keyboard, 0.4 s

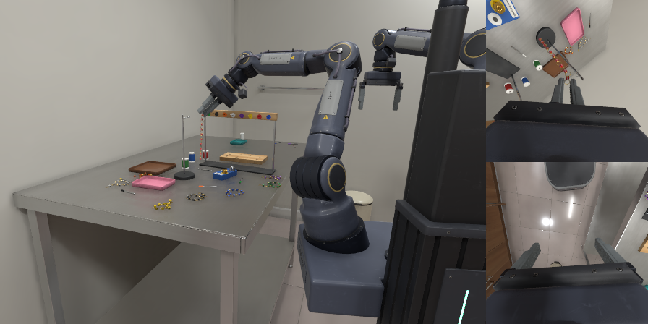R 489 59 1050, 0 100 0, -100 0 9, 110. L -139 86 1018, -70 71 0, -60 -58 -55, 11. Base. Camera 324, 0 25 97, 100 -2 0

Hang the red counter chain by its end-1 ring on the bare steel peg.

L> a8 f4 s10 i21 q17 j12 x2
